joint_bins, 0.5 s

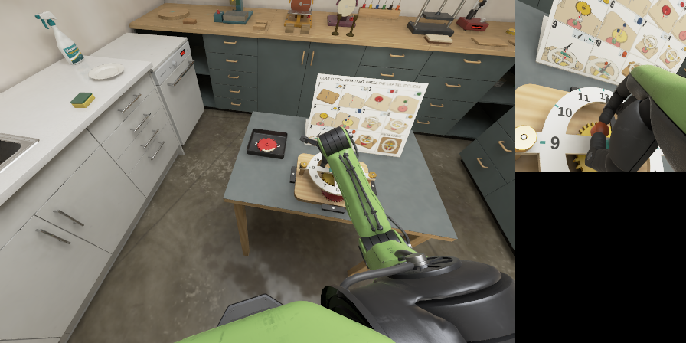R joints 15 30 106 -96 51, 514 -394 109, 2 -2 -100, 60 -80 3, 5, tips 18 32 107, 18 60 108, 6 45 63, -10 42 56. Torso joints 771. Base. Camera 122 -21 669, 59 -17 -79, -27 -96 0

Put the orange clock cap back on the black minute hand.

122 143 124 116 164 0 128 128 128 128 128 128 128 128 128 128 128 128 128 128 128 128
